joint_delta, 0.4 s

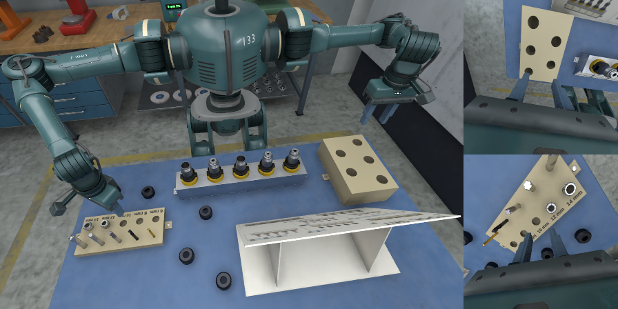R joints 108 72 -123 107 -90 73 -114, 410 -381 88, 0 0 -100, -55 -84 0, 34. L joints 101 91 -84 123 100 -105 29, 316 397 237, 0 0 -100, -8 -100 0, 46. Torso joints 425. Base. Camera 760 -64 690, -64 6 -77, 13 99 -3

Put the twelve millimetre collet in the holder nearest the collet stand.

R443497494403500446457500 L500500500500500500499500 B500500500
